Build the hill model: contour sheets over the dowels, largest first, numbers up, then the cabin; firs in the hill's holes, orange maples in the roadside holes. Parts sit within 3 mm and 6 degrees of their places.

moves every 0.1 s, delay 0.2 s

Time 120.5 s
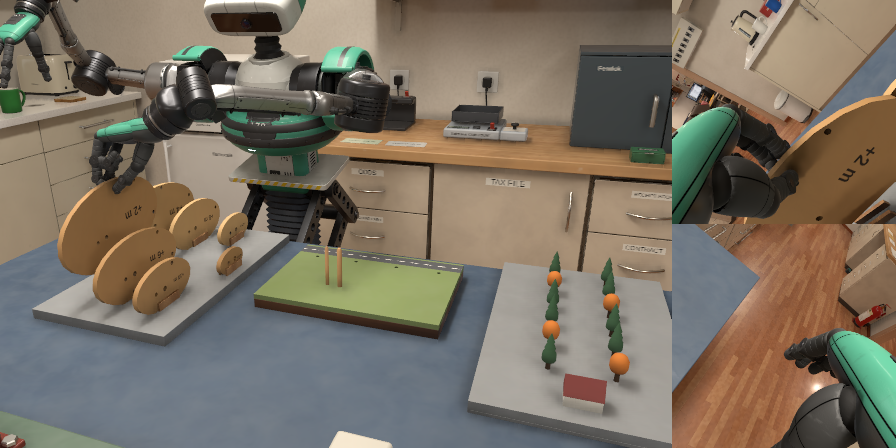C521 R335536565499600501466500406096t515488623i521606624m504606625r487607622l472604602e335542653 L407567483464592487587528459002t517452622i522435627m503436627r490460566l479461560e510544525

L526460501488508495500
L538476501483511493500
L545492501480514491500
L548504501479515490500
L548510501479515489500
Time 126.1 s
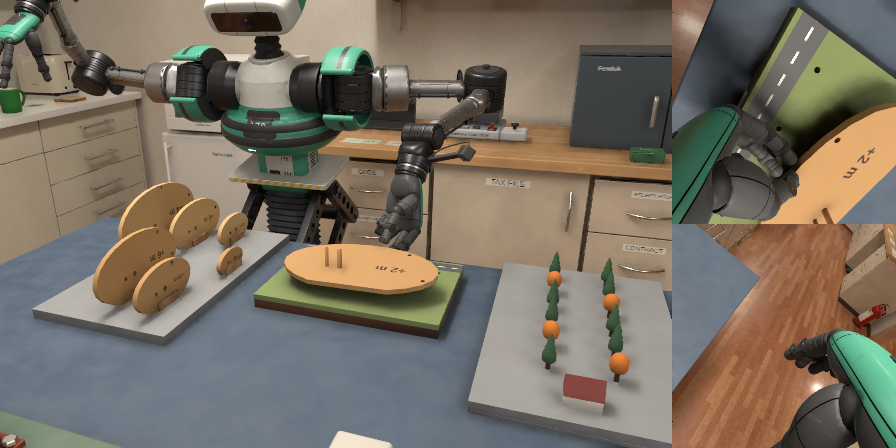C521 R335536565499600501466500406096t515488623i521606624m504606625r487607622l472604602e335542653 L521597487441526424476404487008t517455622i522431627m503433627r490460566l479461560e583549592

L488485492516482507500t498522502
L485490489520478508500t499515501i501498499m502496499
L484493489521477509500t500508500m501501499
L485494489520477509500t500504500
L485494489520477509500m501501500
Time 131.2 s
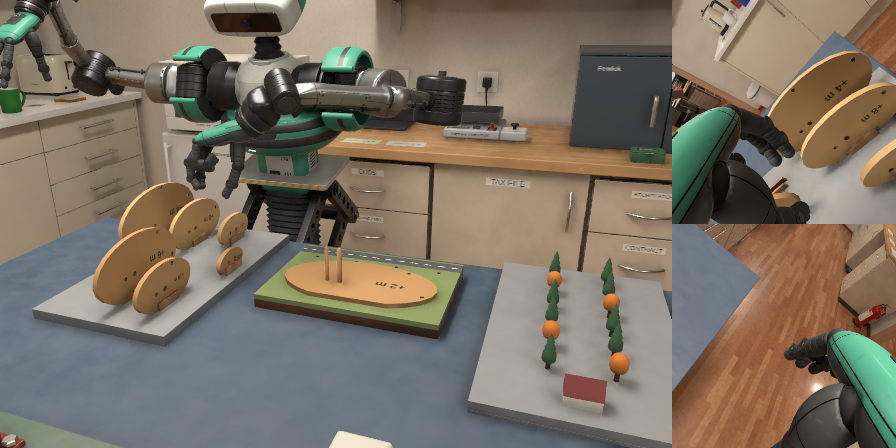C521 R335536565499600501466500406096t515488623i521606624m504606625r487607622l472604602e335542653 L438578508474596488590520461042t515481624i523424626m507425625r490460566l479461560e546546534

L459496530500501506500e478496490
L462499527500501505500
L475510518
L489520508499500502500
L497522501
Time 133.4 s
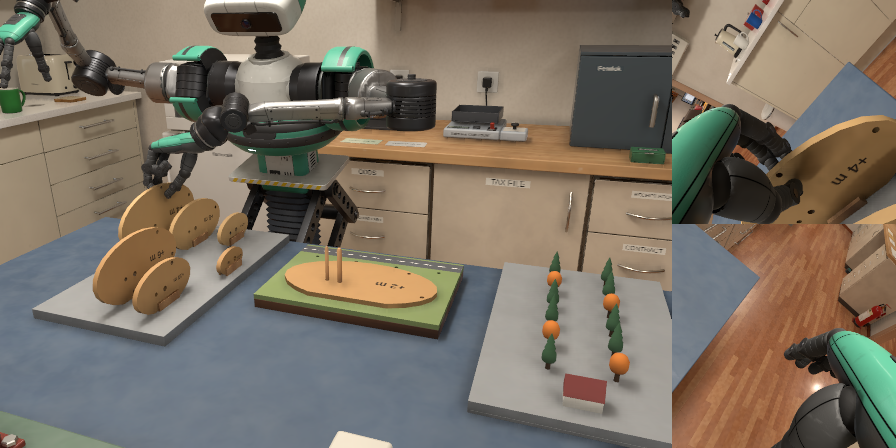C521 R335536565499600501466500406096t515488623i521606624m504606625r487607622l472604602e335542653 L414586525465593487587528459008t518457623i522434627m503435626r490460566l479461560e534547529

Lt500489496i499506499
Lt500485494i500507498m500507498
L500498500
L500491500t499484493
L500483500t499484492
L500475501
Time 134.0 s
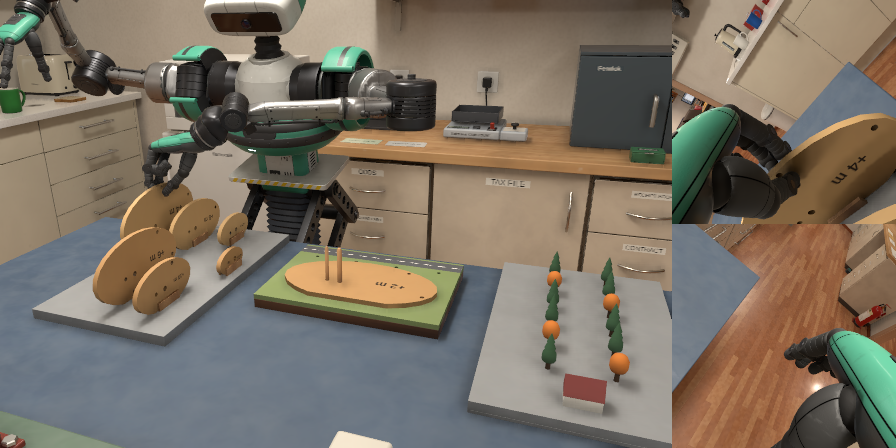C521 R335536565499600501466500406096t515488623i521606624m504606625r487607622l472604602e335542653 L414585525465593487587528459002t518454622i522436626m503437626r490460566l479461560e534546529

L501469501
L502460499
L505454497498502499500
L518460492491507495500
L532472487484512492500
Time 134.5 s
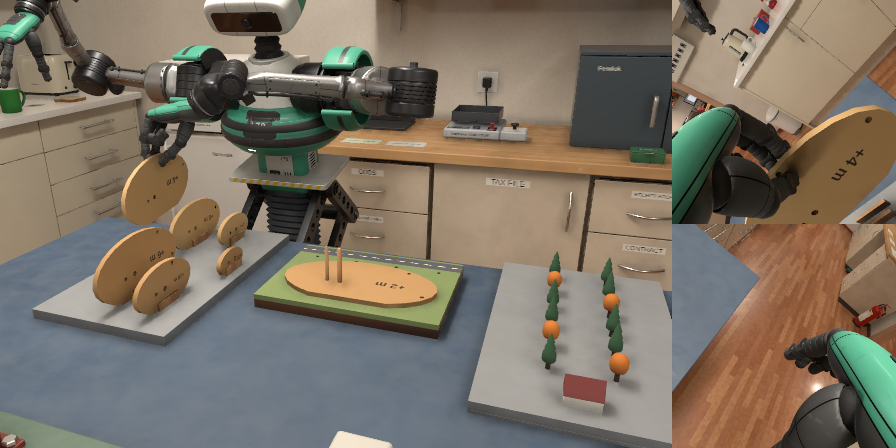C521 R335536565499600501466500406096t515488623i521606624m504606625r487607622l472604602e335542653 L415566524465593486587527458002t518453622i522435627m503437626r490460566l479461560e534540530

L540486484481515491500
L543498482480516491500
L544506481479516490500
L544509481479516490500
L544510482479516490500e523500513
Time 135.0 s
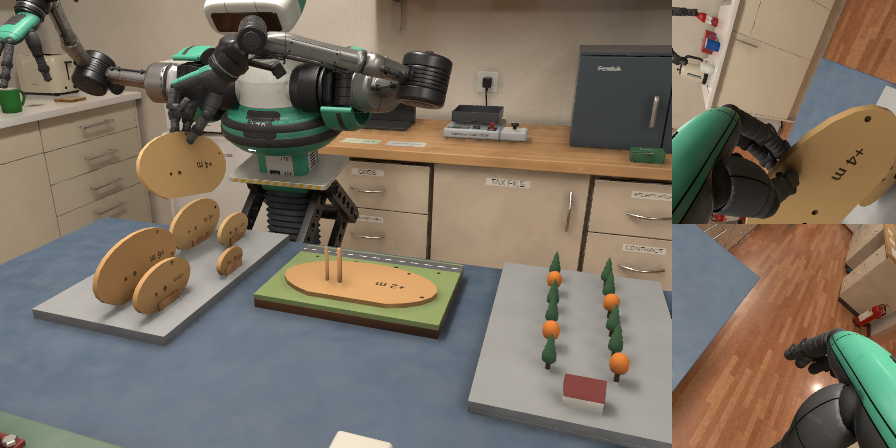C521 R335536565499600501466500406096t515488623i521606624m504606625r487607622l472604602e335542653 L436559515472588462573494432002t518453622i522435627m503437626r490460566l479461560e543537534

L544510482479515489500e525501515
L545510482479515489500e524503516
L545512482479516489500
L545512481479516490500
L545512481479516490500
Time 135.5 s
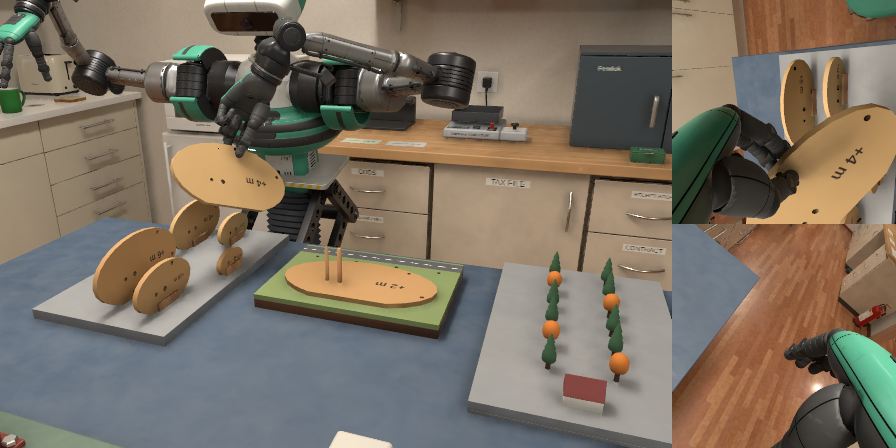C521 R335536565499600501466500406096t515488623i521606624m504606625r487607622l472604602e335542653 L460564504472573438547454425002t518453622i522435627m503437626r490460566l479461560e556539542

L545511481479516490500
L545511481479515489500
L545511481479515489500
L544510481480515490500
L544510481480515490500
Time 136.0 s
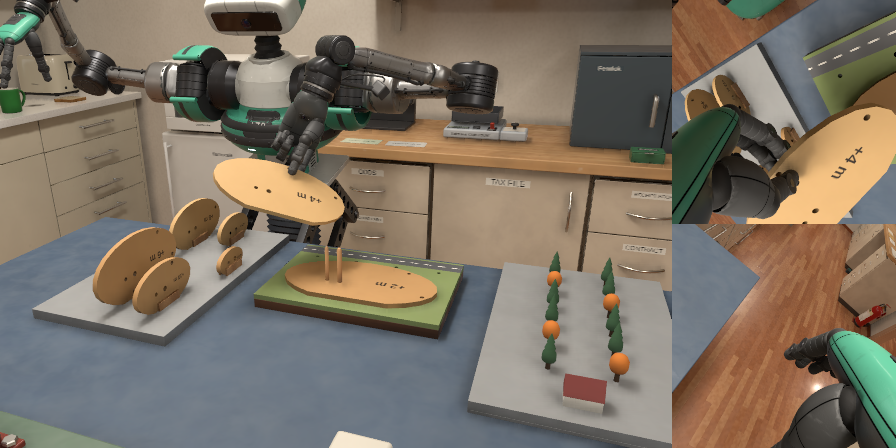C521 R335536565499600501466500406096t515488623i521606624m504606625r487607622l472604602e335542653 L484569492462551423514421441002t518453622i522435627m503437626r490460566l479461560e571544557

L545511481479516490500
L545511480479516490500
L544513481480515491500e514508536
L533522486485511493500e509508528
L521530491490507495500e505505518
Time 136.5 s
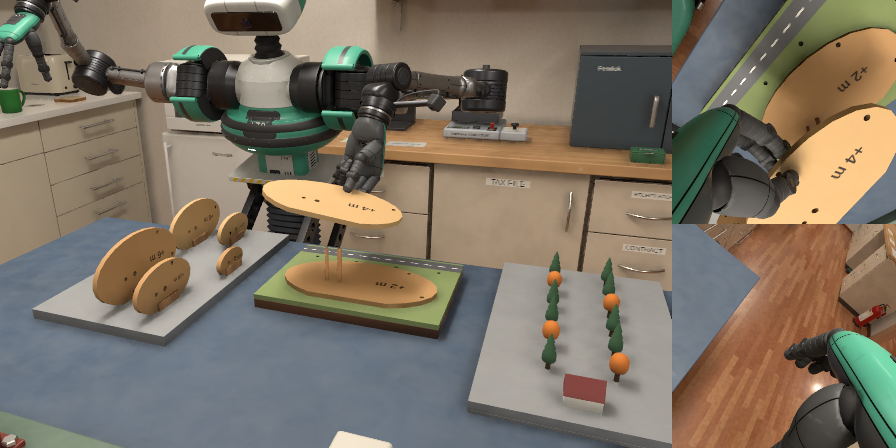C521 R335536565499600501466500406096t515488623i521606624m504606625r487607622l472604602e335542653 L508575481445528421486404476002t518453622i522435627m503437626r490460566l479461560e581549577

L510528496
L502519499
L499510500500500500500
L499504500
hold
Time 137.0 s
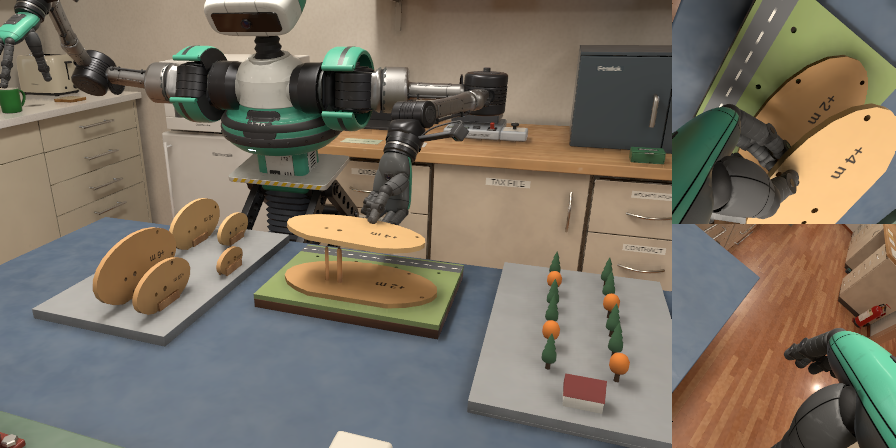C521 R335536565499600501466500406096t515488623i521606624m504606625r487607622l472604602e335542653 L513587479441524423480403486002t518453622i522435627m503437626r490460566l479461560e582550582

hold
hold
L500503500500500496500
L501507499501501493500
L500507499
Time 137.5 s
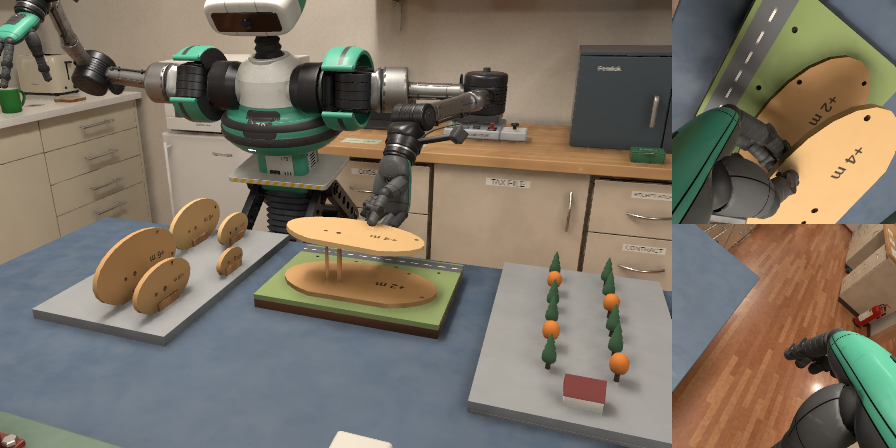C521 R335536565499600501466500406096t515488623i521606624m504606625r487607622l472604602e335542653 L513588479442525423478404485002t518453622i522435627m503437626r490460566l479461560e582550581

L500505499
L500504500
L500504501
L500503501
L500504500
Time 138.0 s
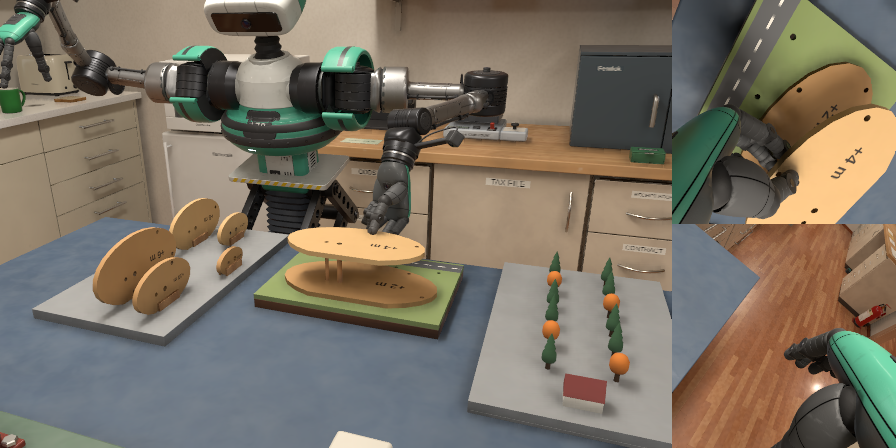C521 R335536565499600501466500406096t515488623i521606624m504606625r487607622l472604602e335542653 L513591478442528423474405485002t518453622i522435627m503437626r490460566l479461560e581549580

L500508500
L500512500
L500513500
L500511501
L500507501
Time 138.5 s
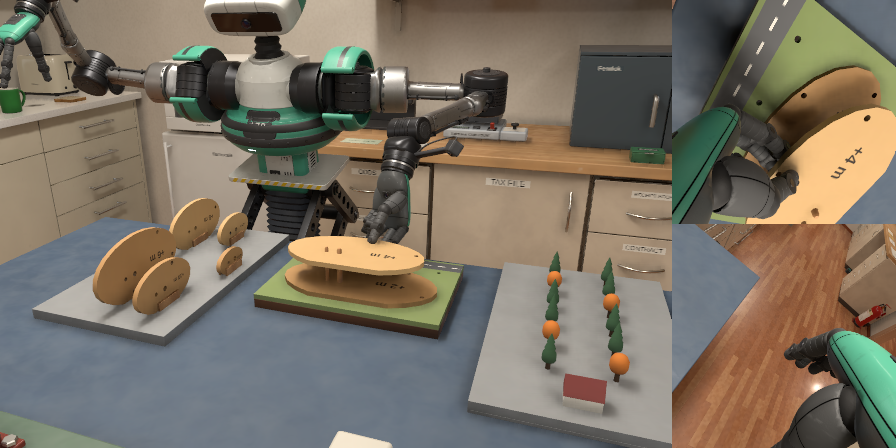C521 R335536565499600501466500406096t515488623i521606624m504606625r487607622l472604602e335542653 L513596478442528423474405485002t518453622i522435627m503437626r490460566l479461560e581549580

hold
hold
hold
Lt498499500i500504499m500504499
L501499501t500499500i500501500m500501500
L505498507t500501500i500499500m500499500
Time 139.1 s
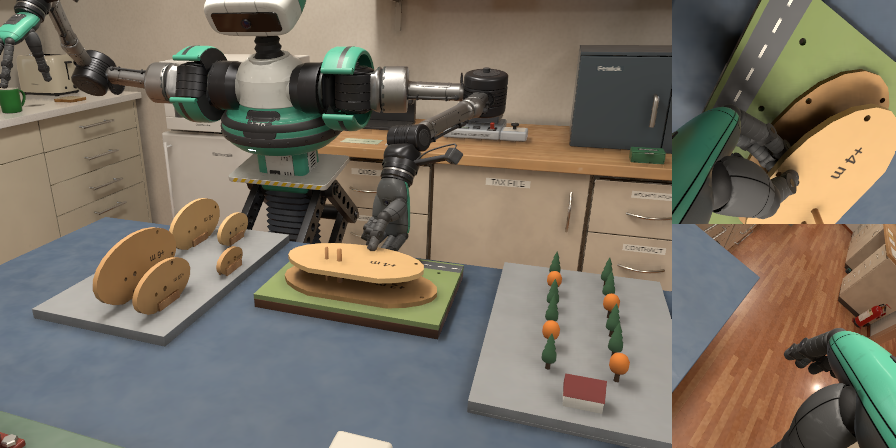C521 R335536565499600501466500406096t515488623i521606624m504606625r487607622l472604602e335542653 L513598478442528423474405485002t518453622i522435627m503437626r490460566l479461560e581549579

L510497513t500500499i500498500m500498500
L513494517t500501499i500497499m500497499
L512490517501499500500t500502500i499497500e504503522
L503485508507492503500t499515501i500493499m501492499
L493482497513484506500t498522502i501490499m502488499
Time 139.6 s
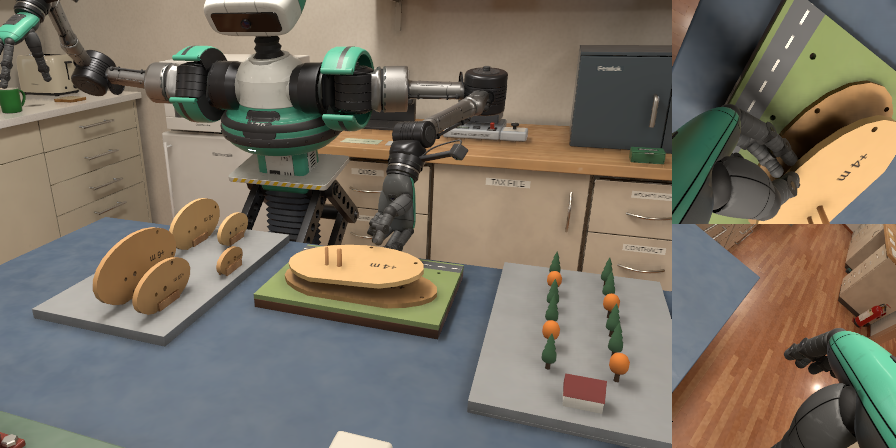C521 R335536565499600501466500406096t515488623i521606624m504606625r487607622l472604602e335542653 L518596484443528423474405484007t518455622i522432626m503434626r490460566l479461560e583550588

L488486491518479508500t498522502i501492499m502490500
L486491490521477509500t498515502i501497500m502496500
L485494490521476509500t499508501i501501500m501501500
L486494489521476509500m501502500
L486494489521475509500
